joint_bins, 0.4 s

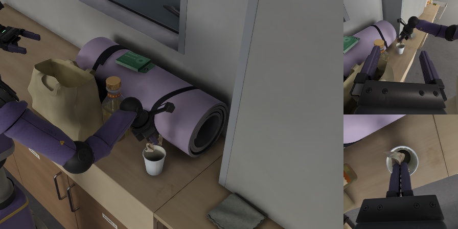R joints 27 35 -22 84 -152 77 32, 430 -279 1040, 40 -13 -91, -29 -96 0, 2. L joints -19 63 17 142 121 -32 130, 273 100 1295, 43 -90 -7, -90 -43 -4, 68. Torso joints 576. Camera -228 -927 1934, 57 50 -65, 68 -73 3

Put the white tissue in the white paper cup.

123 123 124 112 123 108 127 0 128 128 128 128 128 128 128 255 128
